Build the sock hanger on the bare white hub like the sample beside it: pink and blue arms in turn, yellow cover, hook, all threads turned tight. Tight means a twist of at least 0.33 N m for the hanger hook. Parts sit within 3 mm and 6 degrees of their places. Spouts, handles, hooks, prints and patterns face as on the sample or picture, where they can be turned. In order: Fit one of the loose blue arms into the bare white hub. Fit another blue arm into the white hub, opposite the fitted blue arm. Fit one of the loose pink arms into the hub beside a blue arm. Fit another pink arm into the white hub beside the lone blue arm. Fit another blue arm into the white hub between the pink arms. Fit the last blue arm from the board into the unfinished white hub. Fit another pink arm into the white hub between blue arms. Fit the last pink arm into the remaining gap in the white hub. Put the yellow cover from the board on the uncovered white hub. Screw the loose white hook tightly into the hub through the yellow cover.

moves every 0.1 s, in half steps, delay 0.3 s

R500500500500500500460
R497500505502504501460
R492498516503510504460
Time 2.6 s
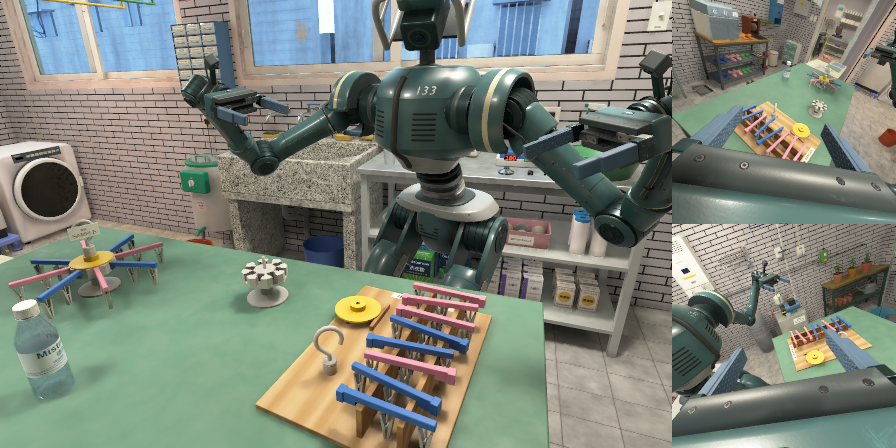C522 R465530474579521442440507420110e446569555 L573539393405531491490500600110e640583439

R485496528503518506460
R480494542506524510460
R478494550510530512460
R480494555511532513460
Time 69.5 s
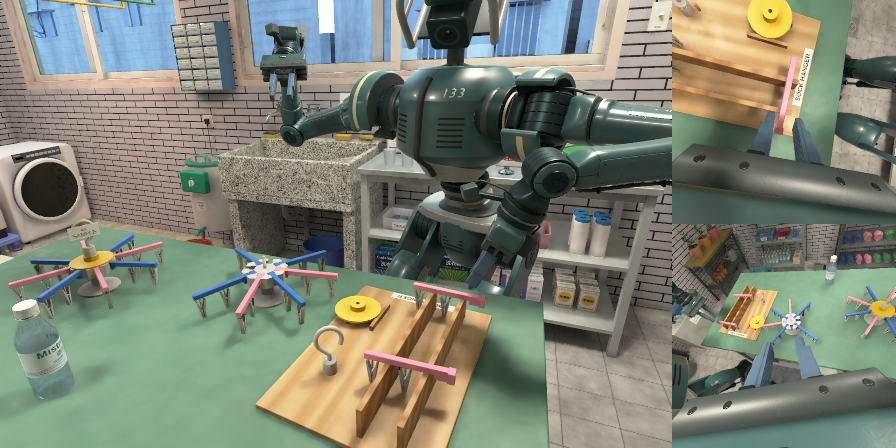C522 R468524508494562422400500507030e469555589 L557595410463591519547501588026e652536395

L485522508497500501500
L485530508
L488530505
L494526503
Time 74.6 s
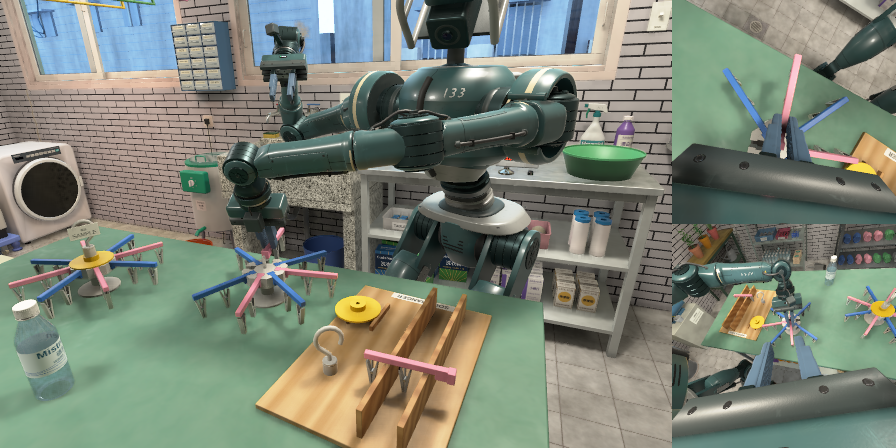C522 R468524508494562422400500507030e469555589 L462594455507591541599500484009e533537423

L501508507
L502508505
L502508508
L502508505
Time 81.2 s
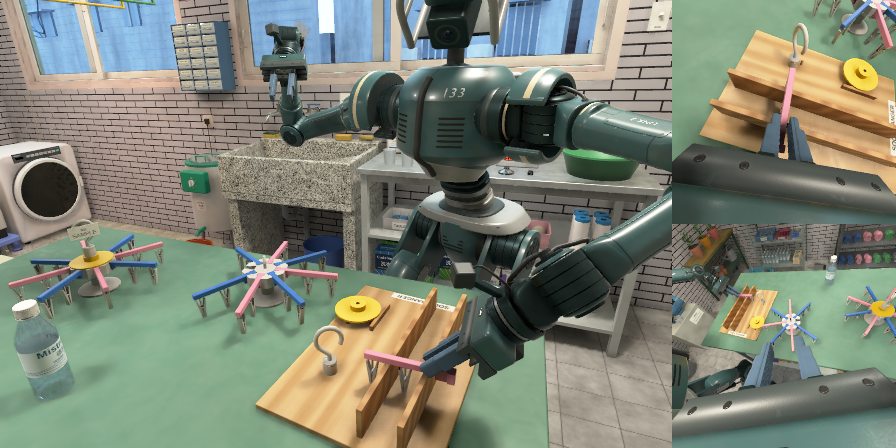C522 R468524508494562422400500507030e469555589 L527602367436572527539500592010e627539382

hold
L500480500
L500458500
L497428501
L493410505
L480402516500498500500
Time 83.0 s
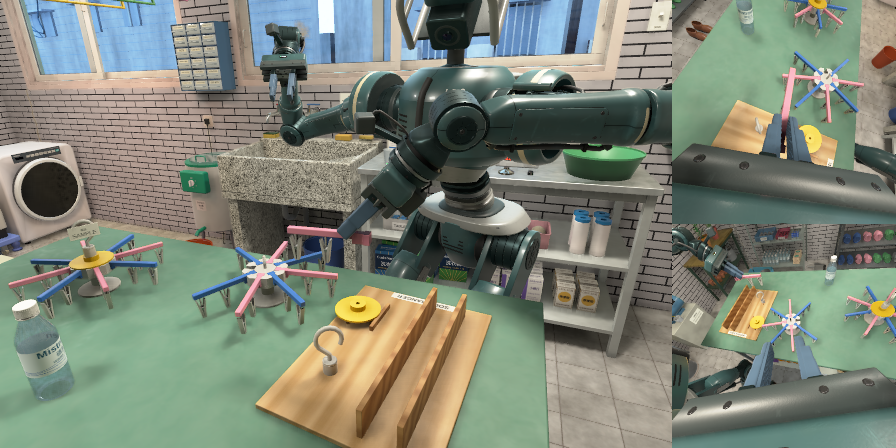C522 R468524508494562422400500507030e469555589 L499561395435573521531500595009e610523379

L426502576500494500500e408470524
L426508576500492500500e407470530
L426514576499492502500e406478536
L426524574499494502500e409490540
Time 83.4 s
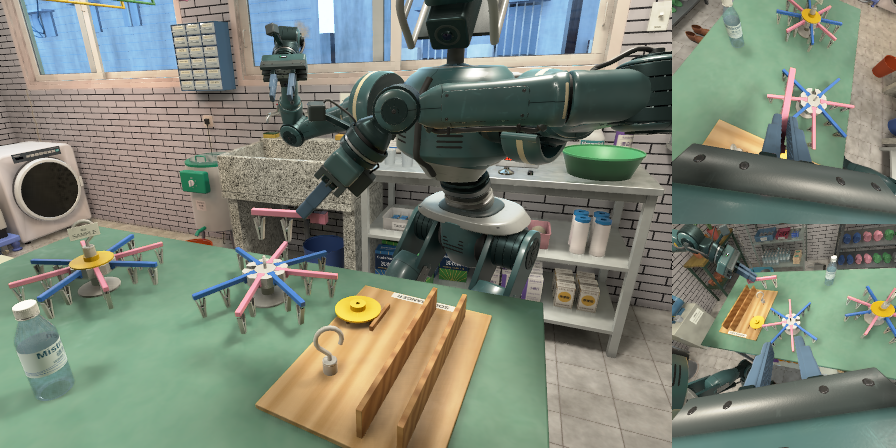C522 R468524508494562422400500507030e469555589 L483559411434572519527500596009e592517381

L427532572500494500500e411500543
L431540570502494501500e414508547
L436550565502494501500
L441564559
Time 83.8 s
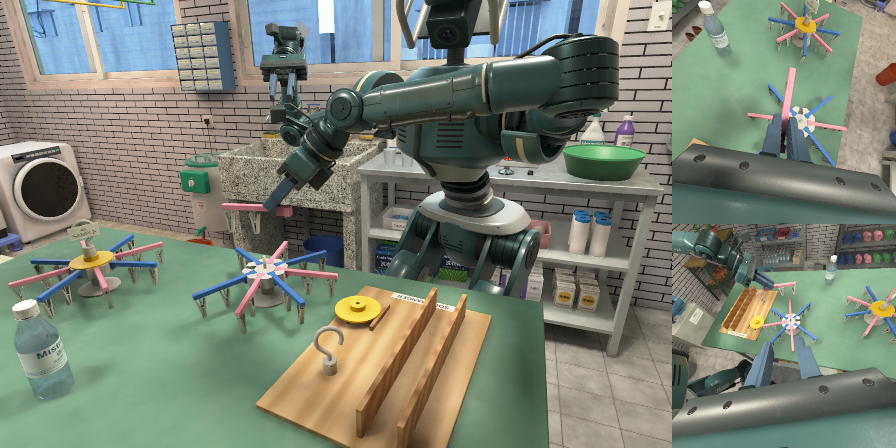C522 R468524508494562422400500507030e469555589 L467562427433572516523500597009e572512388

L450576551499496502500
L466586534
L481590519500498500500
L493576505e483538511
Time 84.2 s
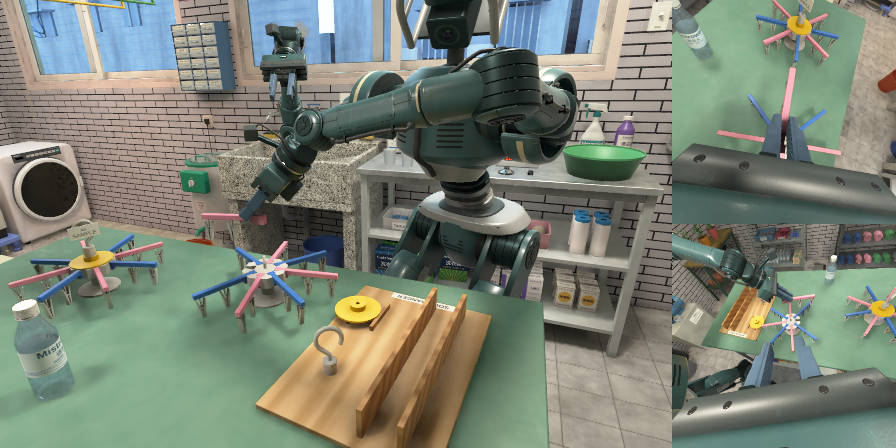C522 R468524508494562422400500507030e469555589 L451574442432572514519499598009e551518400

L499554502
L503526499
L503510499
hold
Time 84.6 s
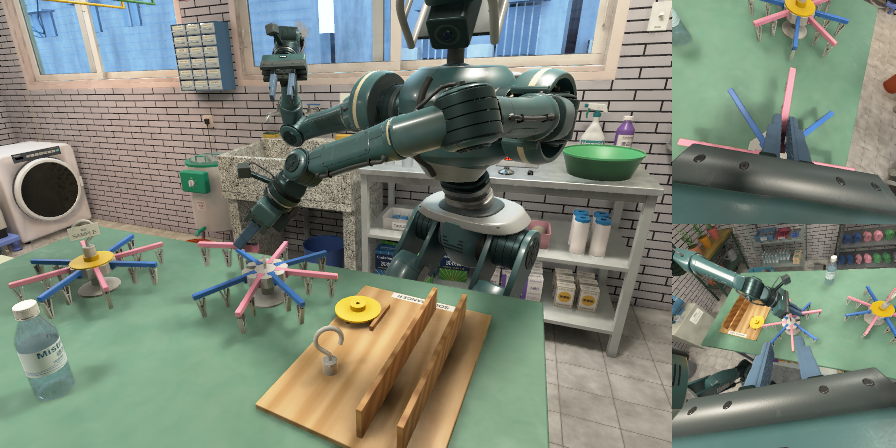C522 R468524508494562422400500507030e469555589 L447591446432572512517499598009e546527404

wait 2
L497502501
L493506501
L492508502
L493508501
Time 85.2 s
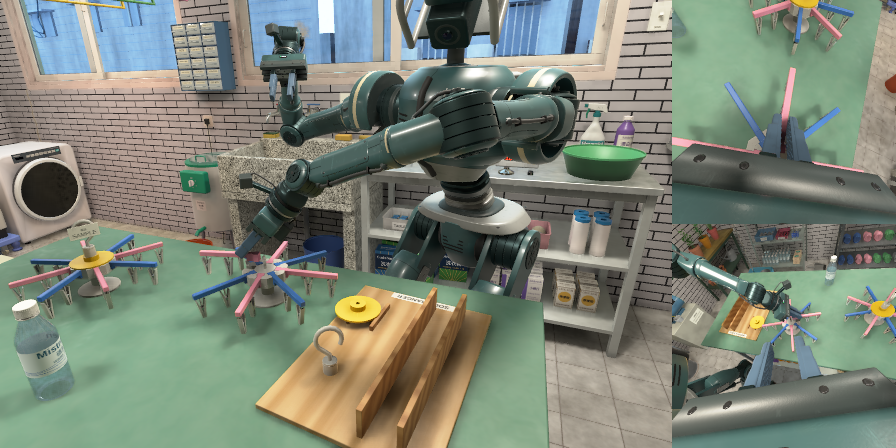C522 R468524508494562422400500507030e469555589 L448593446432572512517499598009e546527403

L495508502
L493508501
L493508501
L493508501
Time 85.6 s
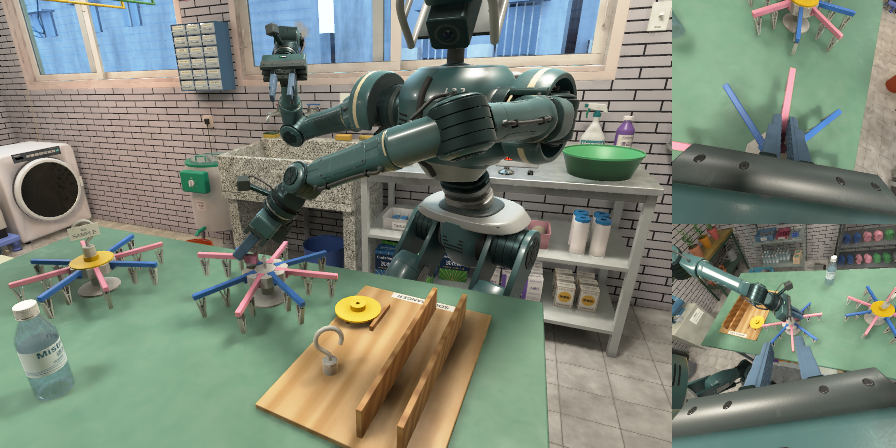C522 R468524508494562422400500507030e469555589 L446595446432572512517499598009e545529405

L496508503
L497510501
L500510500
L500510500
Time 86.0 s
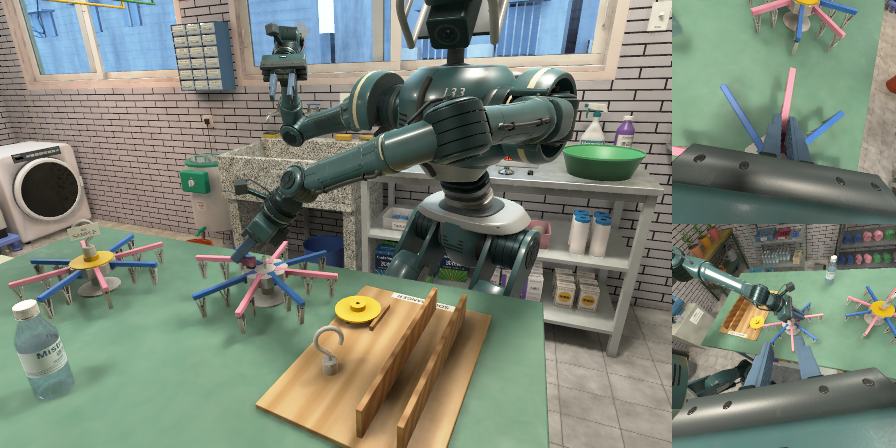C522 R468524508494562422400500507030e469555589 L445596446432572512517499598009e544530406

L500510500
L500510500
L500510500
L500510500
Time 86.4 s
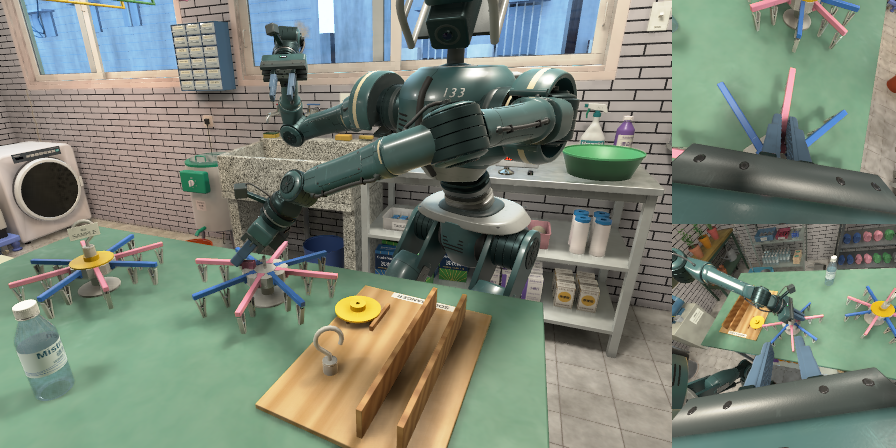C522 R468524508494562422400500507030e469555589 L445598446432572512517499598009e543532406

L500512500
L500510500
L500506500
hold
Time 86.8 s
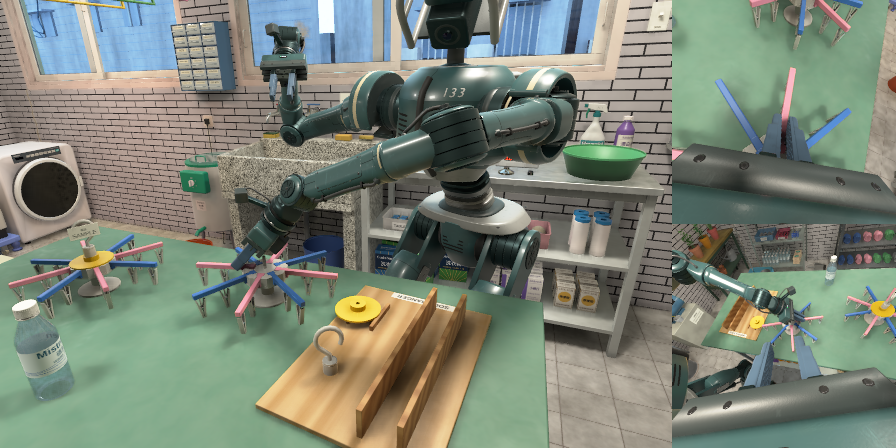C522 R468524508494562422400500507030e469555589 L445601446432572512517499598009e543533406

hold
L500502500500500500512
hold
hold
L500498500
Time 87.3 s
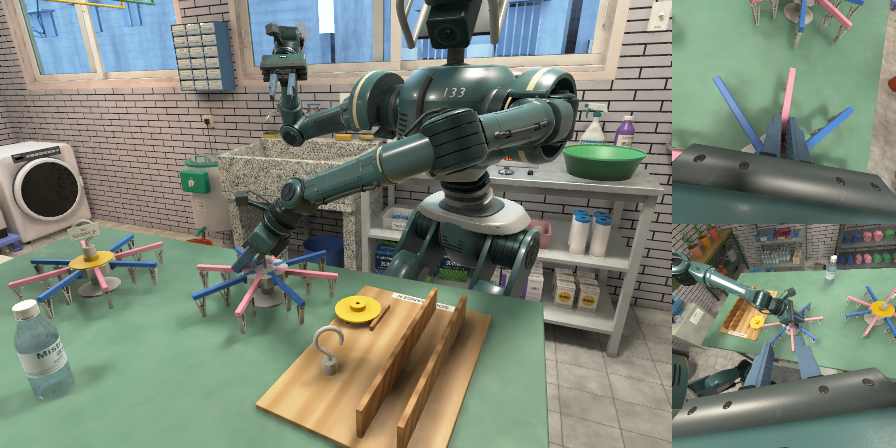C522 R468524508494562422400500507030e469555589 L445602446432572512517499598009e543534406

L500488500
L500470500
L510456494500494500500
L531454485499486502500e520460479
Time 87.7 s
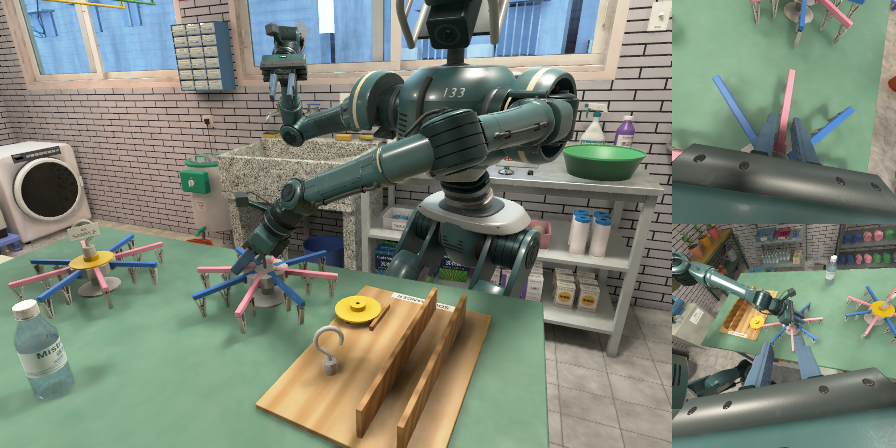C522 R468524508494562422400500507030e469555589 L445602446432572512517499598021e543534406

L554462475499476502528e534466466
L572474468501466503500
L579482463501462503500
L582490460500460504500
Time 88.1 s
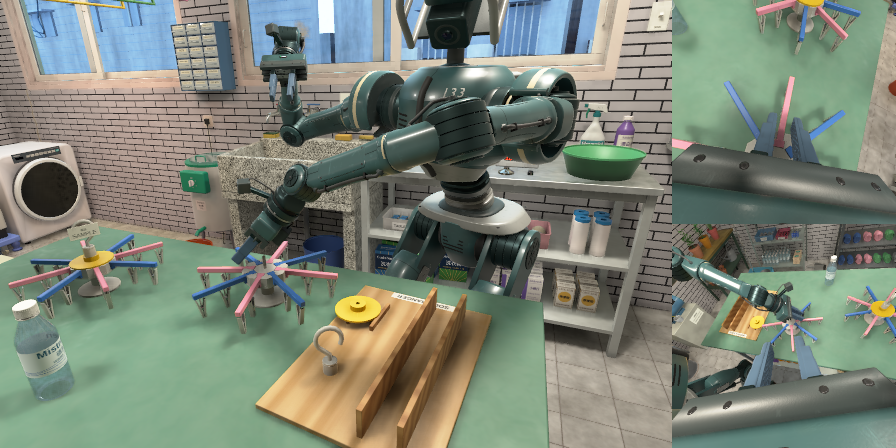C522 R468524508494562422400500507030e469555589 L449593444431572507511500599021e548527402

L584496461500460504500e540502467
L586502462501460503500e534502475
L587506460499460502500e528506481
L587512460497458501500e526512480
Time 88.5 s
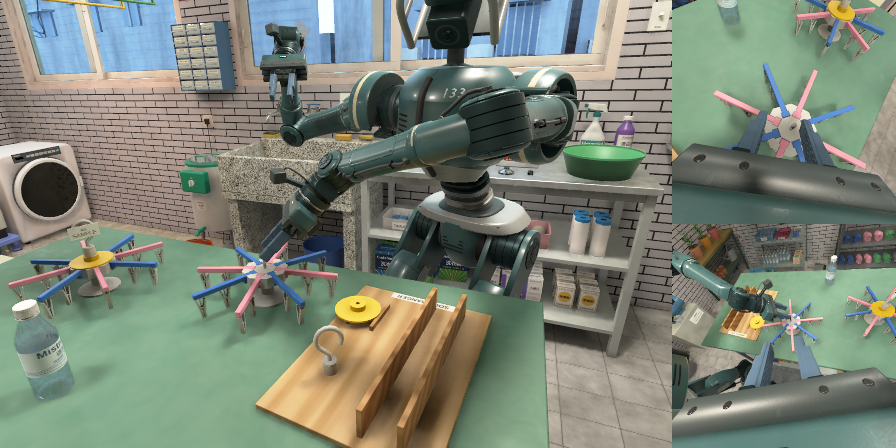C522 R468524508494562422400500507030e469555589 L463590437429570491487500599049e555527395

L587514460497458501500e522516484
L587520460499460502500e525520484
L586528462499462502500e520526488
L585534464497462501500e515532490
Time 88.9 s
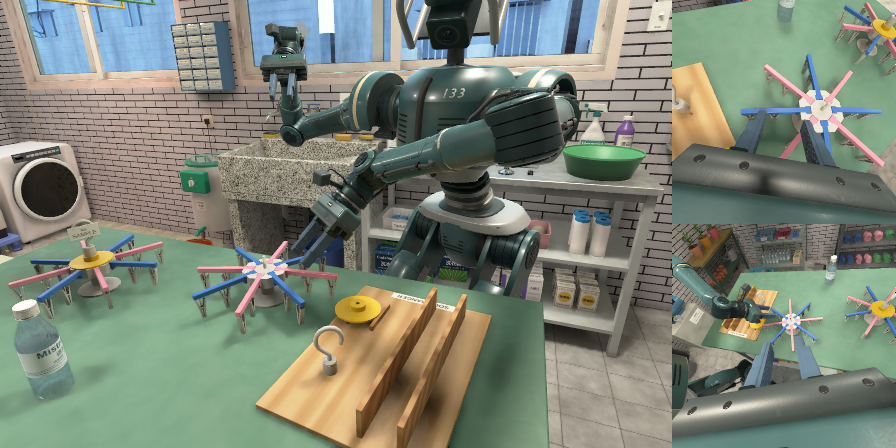C522 R468524508494562422400500507030e469555589 L481591429433568471459499591049e562528390

L570538471497468501500e509536496
L543542482497480501500e503534499
L521532491498490499500
L506516497
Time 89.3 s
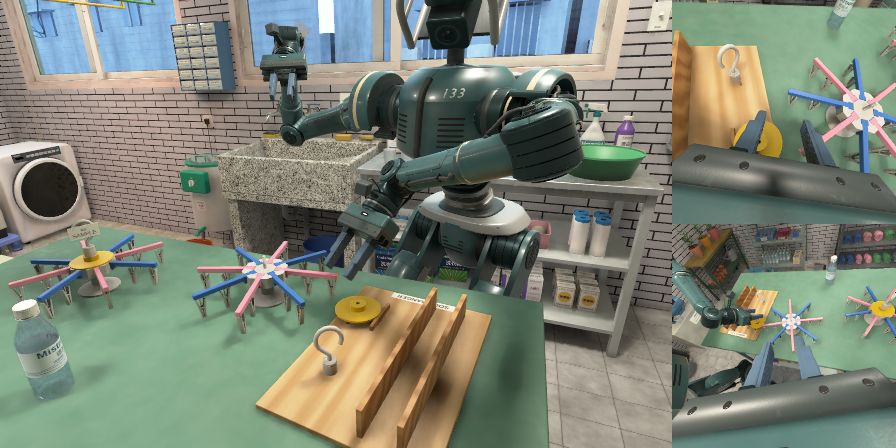C522 R468524508494562422400500507030e469555589 L501597421444567451433499574049e567535387

L502506501
hold
hold
L500512500
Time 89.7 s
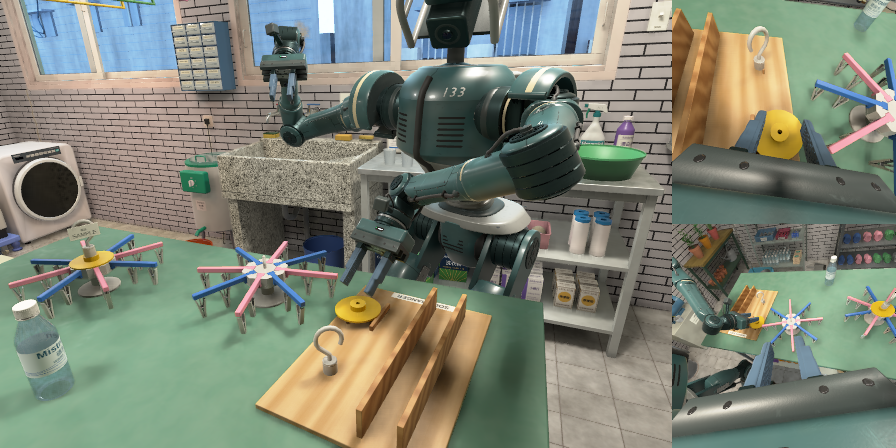C522 R468524508494562422400500507030e469555588 L505602419447566447428499570049e567538387

L500524500
L500532500
L499532502
L499528502
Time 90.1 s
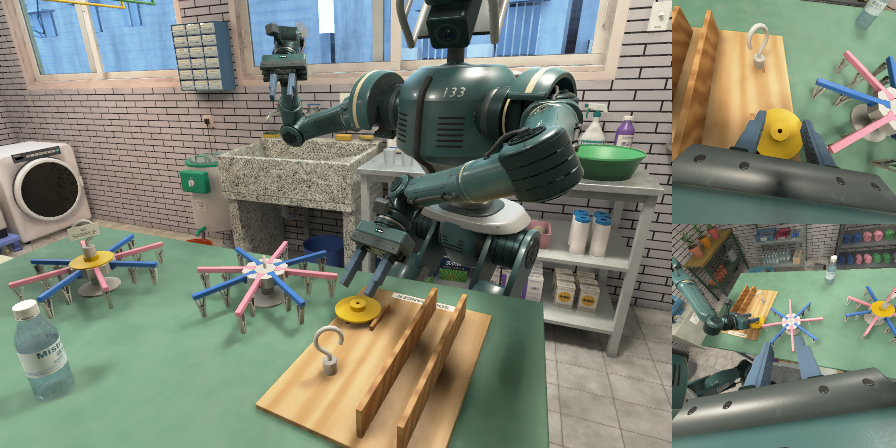C522 R468524508494562422400500507030e469555588 L505605419447566447428499570049e567540387

L500522500
L500512500
L500504500
hold
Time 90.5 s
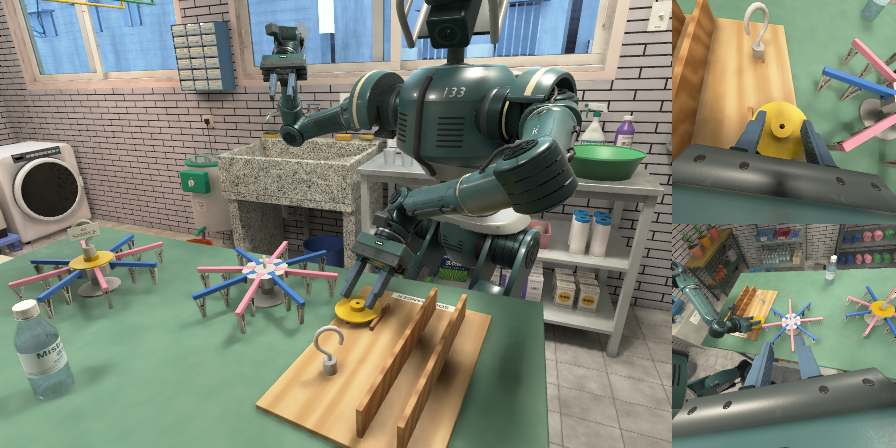C522 R468524508494562422400500507030e469555588 L505610419447566447428499570049e566543388

L500500500500500500460
L500500500500500500460
L500500500500500500460
L500500500500500500464
hold
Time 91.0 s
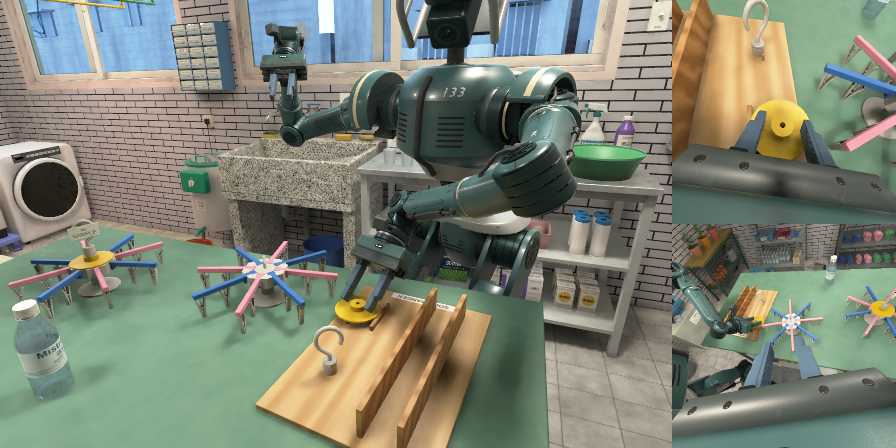C522 R468524508494562422400500507030e469555588 L505611419447566447428499570045e566544388

hold
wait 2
L500480500e499482497
L498458499e504470493
L496438500e504458493
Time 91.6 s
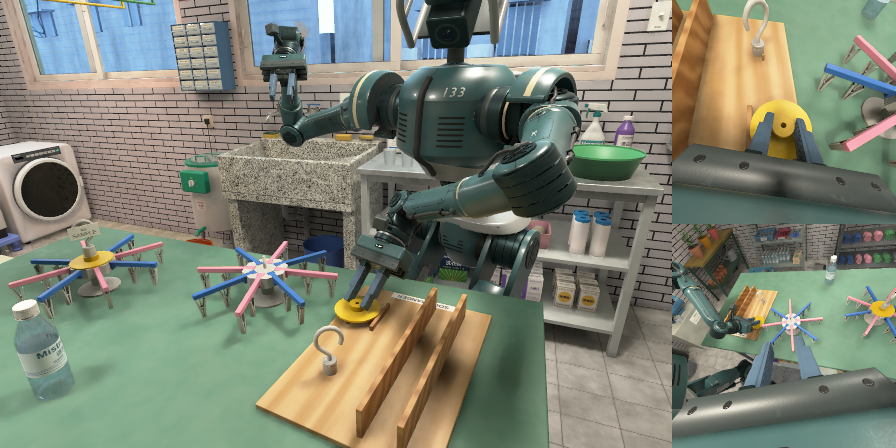C522 R468524508494562422400500507030e469555588 L505611419447566447428499570029e566544388

L488430505500502500500
L463430519500506500500
L436434531500510500500
L417442542500514500500
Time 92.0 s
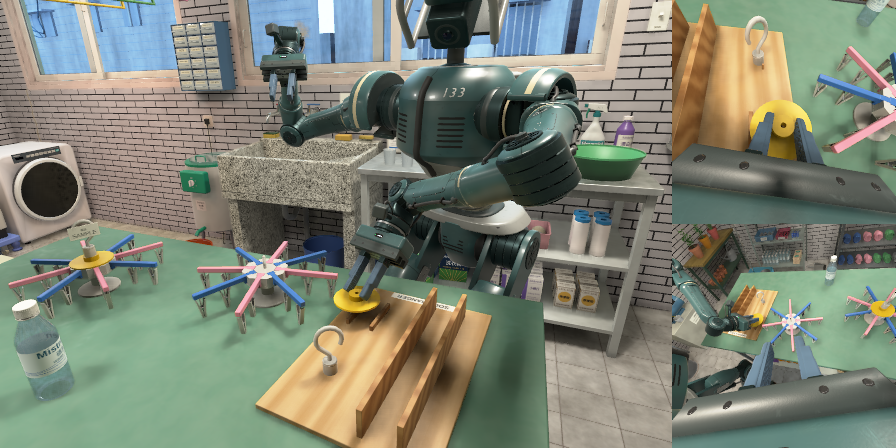C522 R468524508494562422400500507030e469555589 L505602419447566447429499570029e566537387

L408450544500516500500e448468538
L405458547500516500500e446474542
L401466549499516502500e447484544
L400476551501518503500e451494544
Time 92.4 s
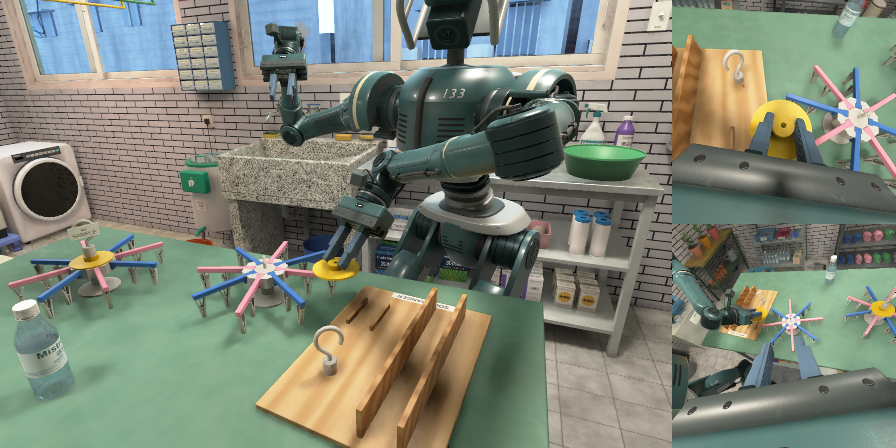C522 R468524508494562422400500507030e469555589 L491588426444567451434499575029e558530393

L401486549502518501500e450500551
L416504543500514500500
L435522533500512500500
L463536519
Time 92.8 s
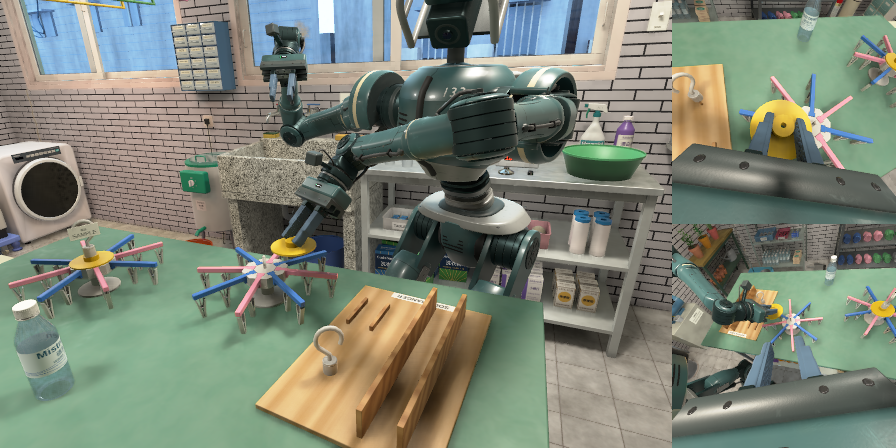C522 R468524508494562422400500507030e469555588 L473582435439566457442499582029e549528400

L487540507
L499528502
hold
L501502498
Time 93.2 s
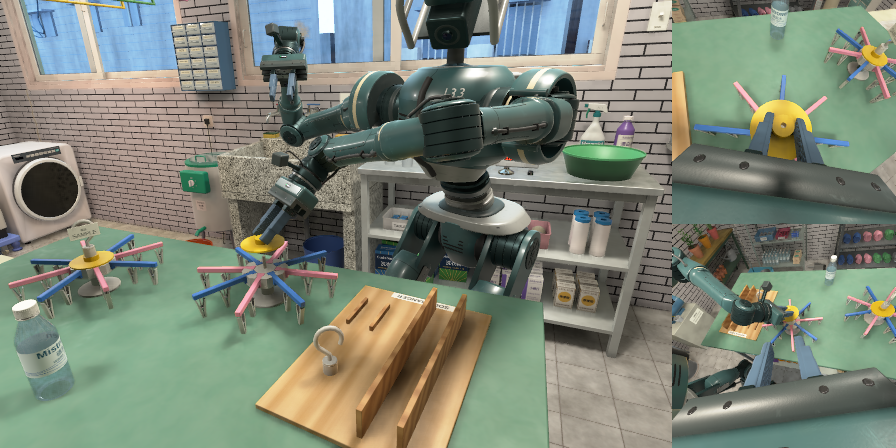C522 R468524508494562422400500507030e469555589 L459585442436567463449499586029e542531408

hold
hold
hold
L500502500
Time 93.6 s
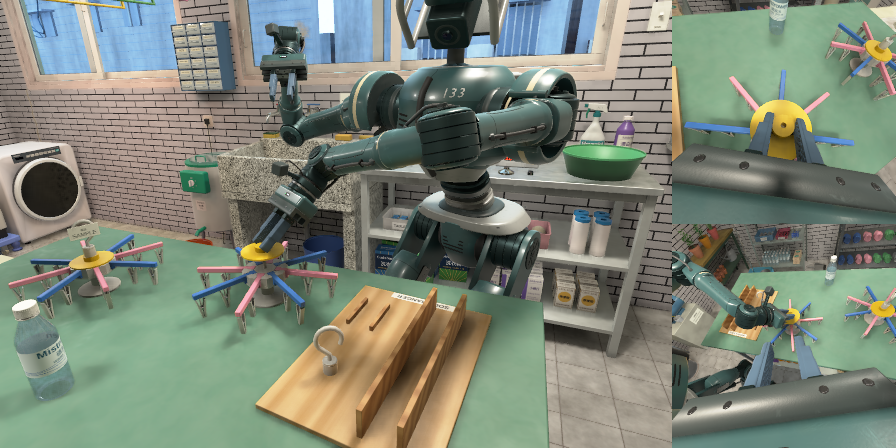C522 R468524508494562422400500507030e469555589 L459589442436567463449499586029e542533408

L500506500
L499510502
L499512502
L500512500
L503512499
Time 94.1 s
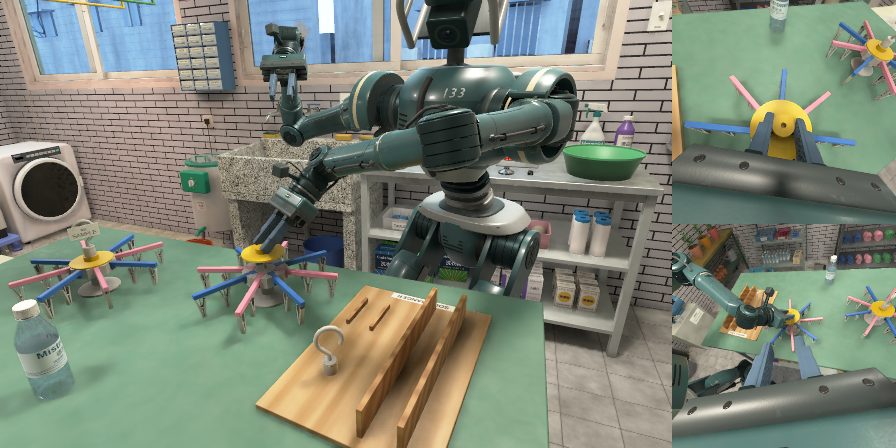C522 R468524508494562422400500507030e469555589 L459590442436567463449499586029e542534408

L502512501
L500512500
L500512500
L500512500
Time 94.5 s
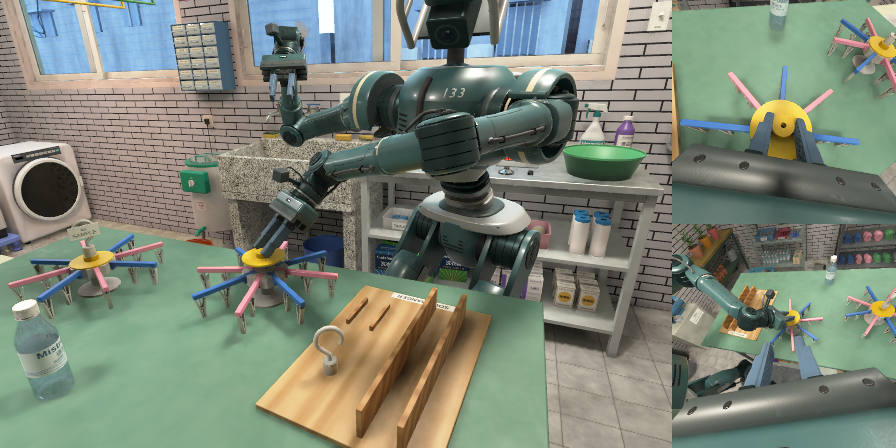C522 R468524508494562422400500507030e469555589 L459593442436567463449499586029e541536408

L500512500
L500512500
L500512500
L500512500
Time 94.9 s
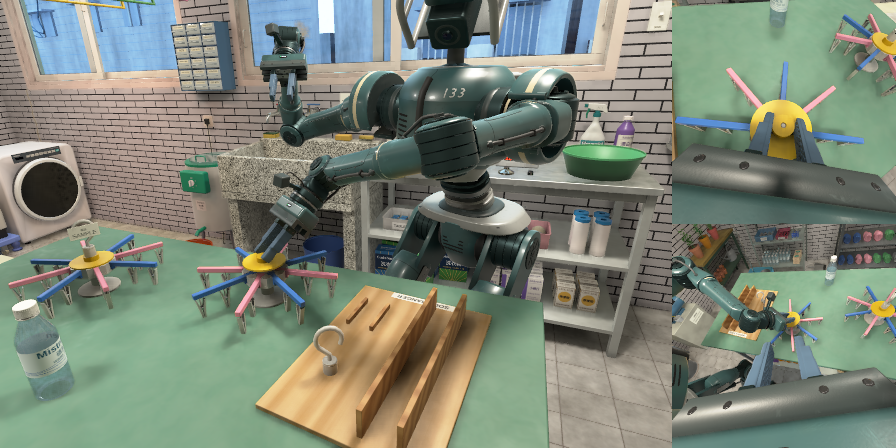C522 R468524508494562422400500507030e469555589 L459595442436567463449499586029e541537409

L500512500
L500510500
L500508500
hold
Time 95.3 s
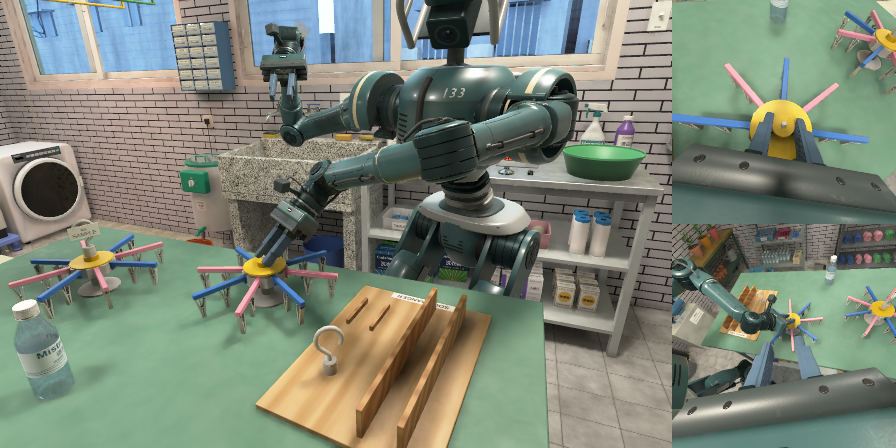C522 R468524508494562422400500507030e469555589 L459598442436567463449499586029e541538409

hold
L500500500500500500500
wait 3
L500500500500500500512
hold
hold
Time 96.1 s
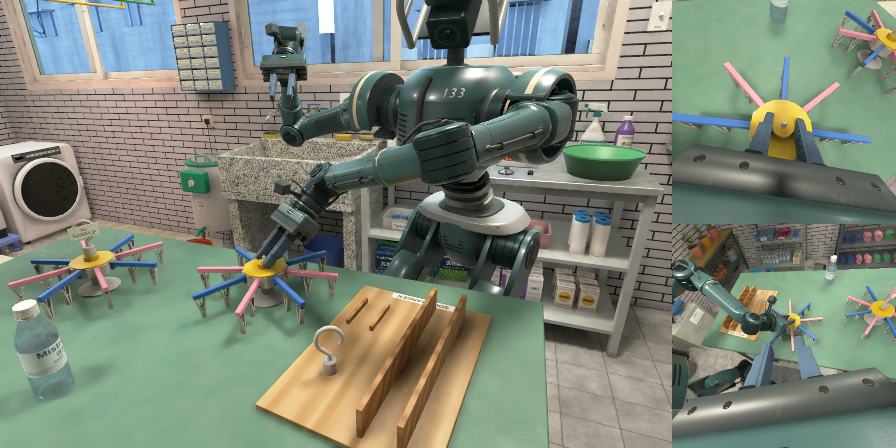C522 R468524508494562422400500507030e469555589 L459598442435566462449499586029e541539409

hold
hold
L500486500
L501470498
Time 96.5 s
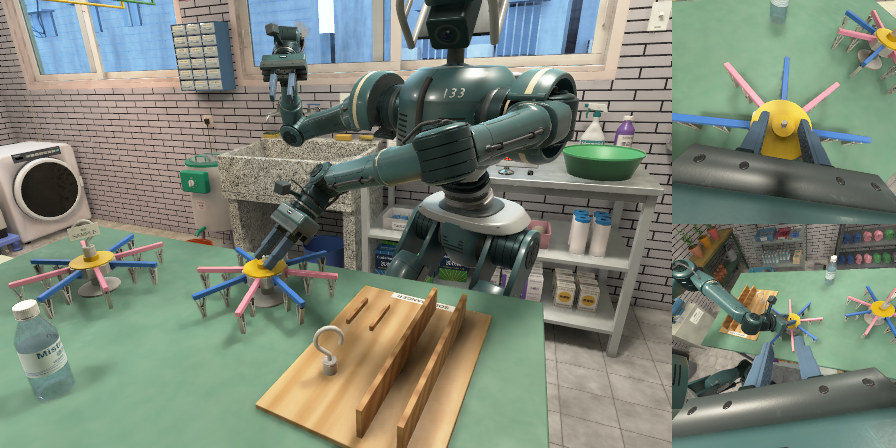C522 R468524508494562422400500507030e469555589 L459598442435566462449499586041e541539409

L508458484504504493500
L520454463508508486489
L532460440511514479500
L540468426514518474500
L544478417514518469500
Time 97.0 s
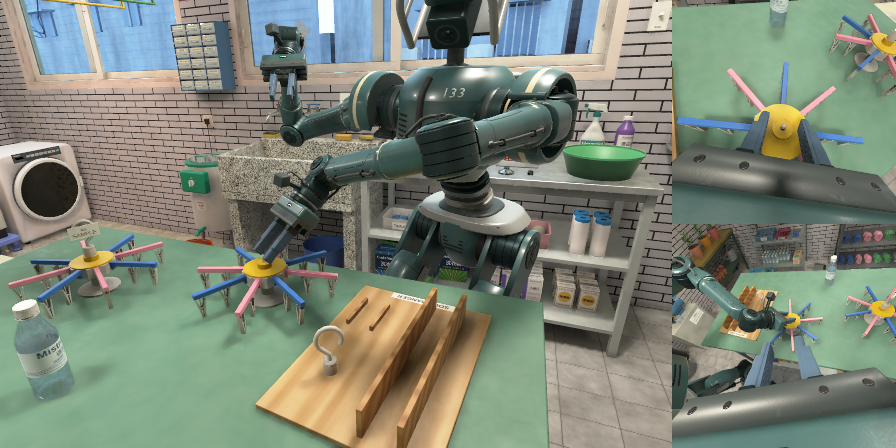C522 R468524508494562422400500507030e469555589 L460592440437569465451499587041e545534404

L547484416512518468500
L547488416512518468500
L550492415511520467500
L550496415509520466500
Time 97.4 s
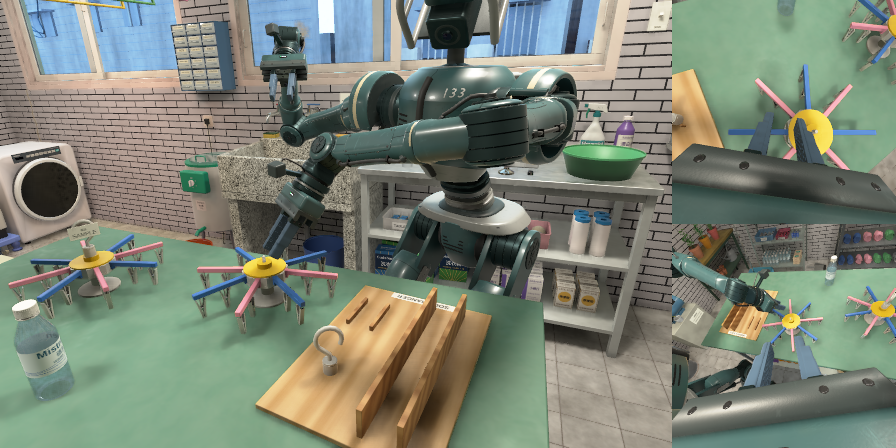C522 R468524508494562422400500507030e469555589 L469586425448583479462499592030e559528392

L551500414509520466500
L548504414507520465500
L549508413505520464500
L550516415504518466500
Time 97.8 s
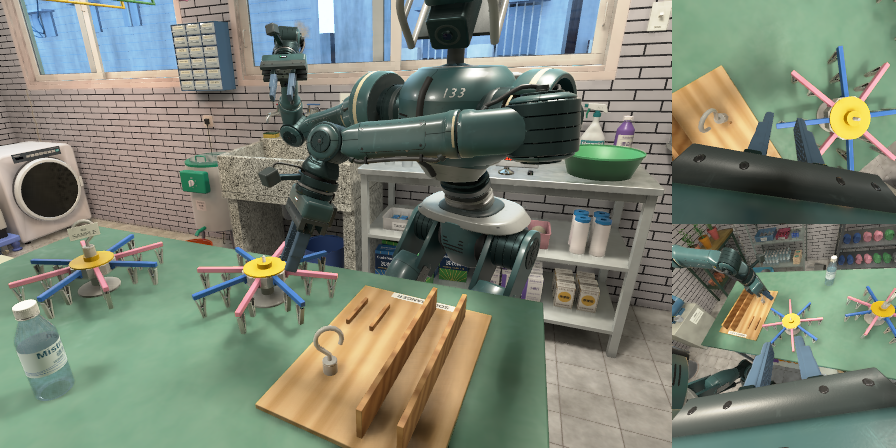C522 R468524508494562422400500507030e469555589 L478584409464593490473499596030e567527387

L547522421504518468500
L534530441502514476500
L518534466500508487500
L508526486498504495500
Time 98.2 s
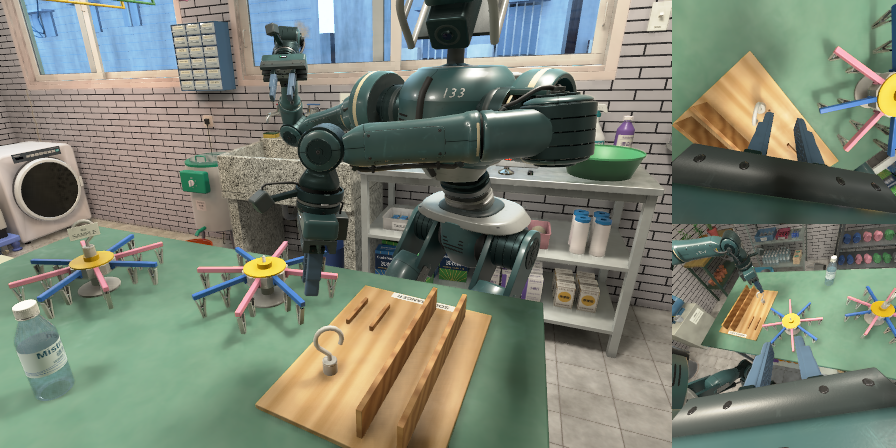C522 R468524508494562422400500507030e469555589 L488585391487599499486499599030e570528386

hold
hold
hold
L500500500
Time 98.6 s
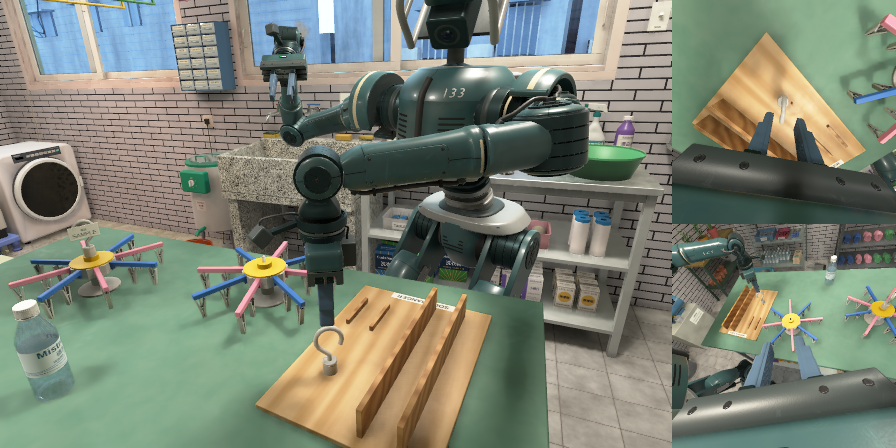C522 R468524508494562422400500507030e469555589 L493592383499600501494499600030e568531386

hold
L500508500500494500500
L502518501500486500500
L502534501500484500500e497506501
L502544501500486500500e497512501
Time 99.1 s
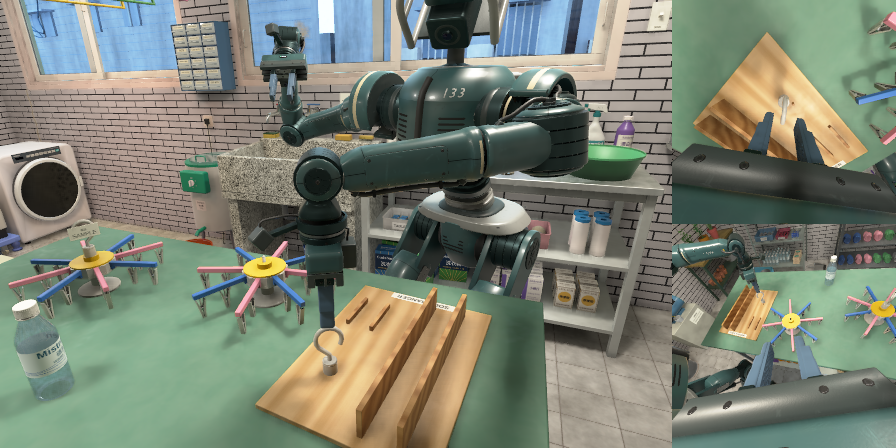C522 R468524508494562422400500507030e469555589 L493592383499600500492500600030e568531386

L500548500
L500550500
L500548500
L500542500
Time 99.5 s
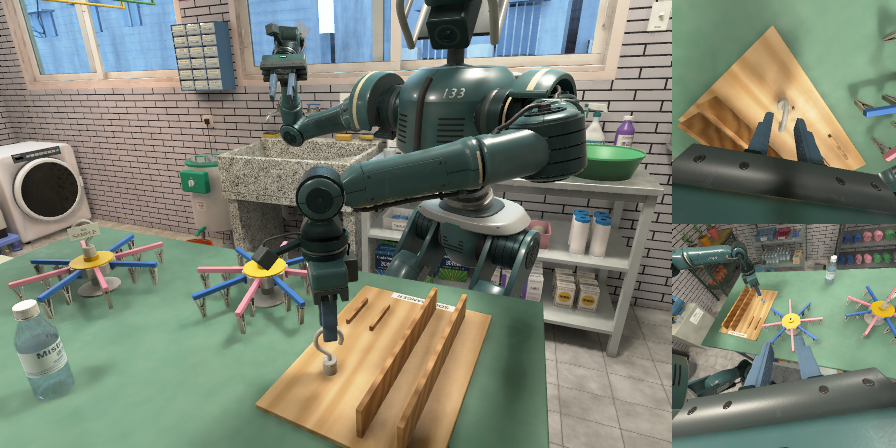C522 R468524508494562422400500507030e469555589 L493599383499600500483500599030e568532386

L500528500
hold
hold
L500498500500500500470
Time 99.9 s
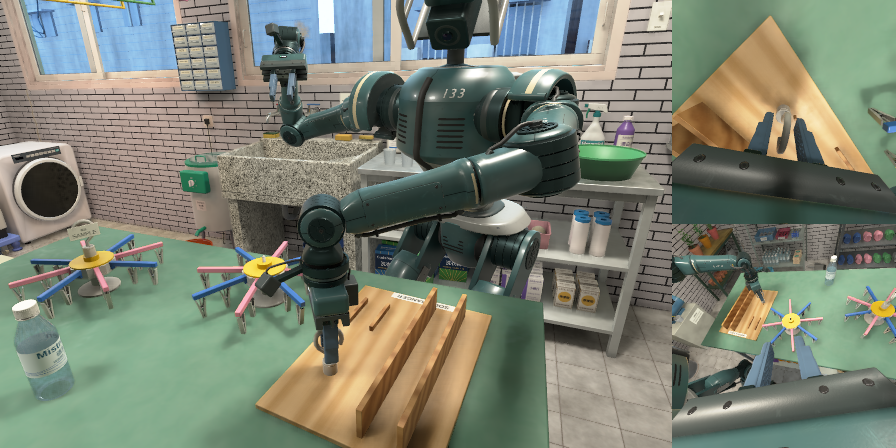C522 R468524508494562422400500507030e469555589 L493609383499600500483500599030e567538387

hold
hold
hold
hold
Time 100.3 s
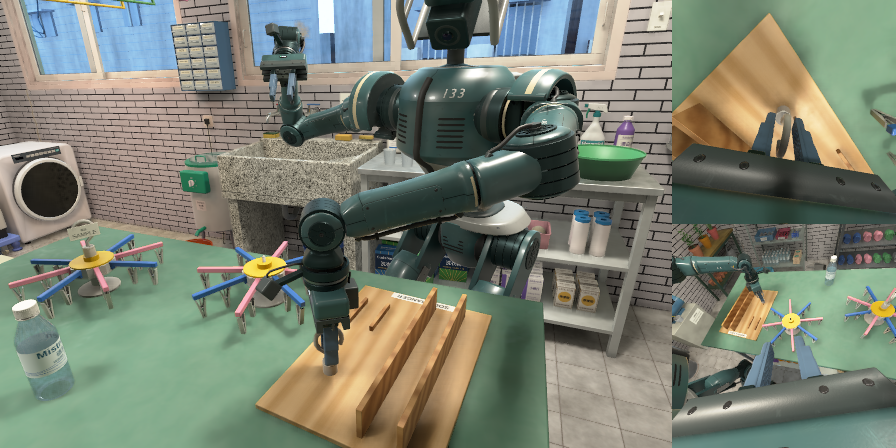C522 R468524508494562422400500507030e469555589 L493609383499600500483500599016e567538387

hold
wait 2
R497504489 L500482500
R493514476500502500500 L500460500
R489540465502504501500 L498434499
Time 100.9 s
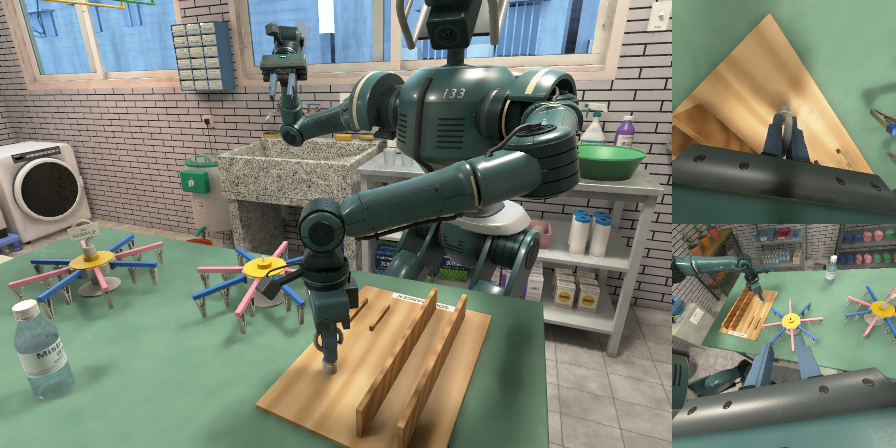C522 R468524508494562422400500507030e469555589 L493609383499600500483500599007e567538387

R487566457503506499500 L500420500500498500500
R489582453 L496422507500496500500
R491588452500504500500 L492436516500492500500
R493592453502504501500 L478448536500482500500
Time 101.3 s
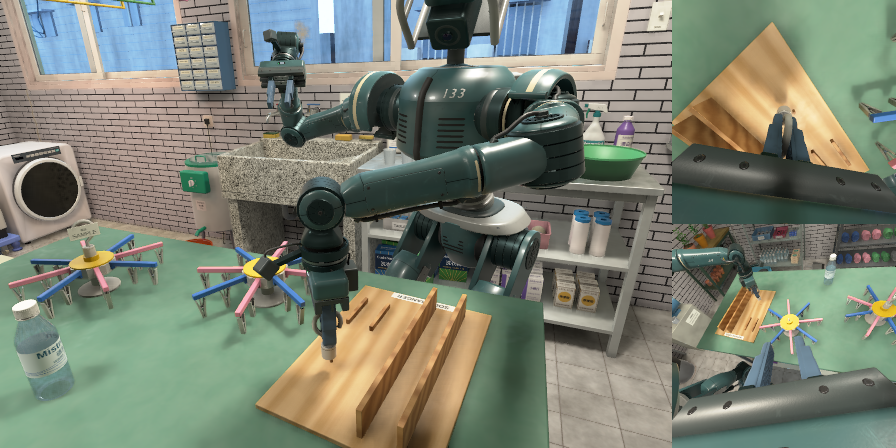C522 R466530502493563422400500509030e470556589 L493599383499600500483500599007e568535386

R497592455502506501500 L467454557500470500500
R499592459 L462464571501464498500
R498594461500504500500 L461470572501464498500
R500596462503504499500 L461476572500464500500
